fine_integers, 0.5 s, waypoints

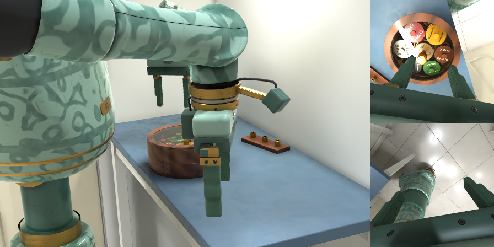R 386 -277 224, 0 0 -100, 0 -100 0, 110. L 200 373 176, 0 1 -100, -99 12 0, 60. Base. Camera 478 -1023 550, -17 94 -29, 99 16 -5
38592,-27712,22381,31415,1,-11,11000,20016,37309,17600,-20762,23494,79,6011,0,0,0

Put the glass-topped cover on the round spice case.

done
